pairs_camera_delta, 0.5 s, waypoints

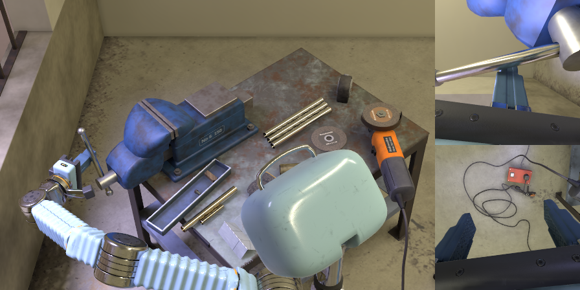R 534 91 1463, 6 70 71, -65 -52 56, 94. L -332 25 1882, 43 -56 71, -6 76 65, 0. Camera 1916, -6 -70 -72

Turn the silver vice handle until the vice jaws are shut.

R: position x=+0 y=+0 z=+0 rotation rx=+0.1 ry=+0.0 rz=+0.0 | L: position x=+73 y=+61 z=-62 rotation rx=+0.1 ry=+0.2 rz=+0.0
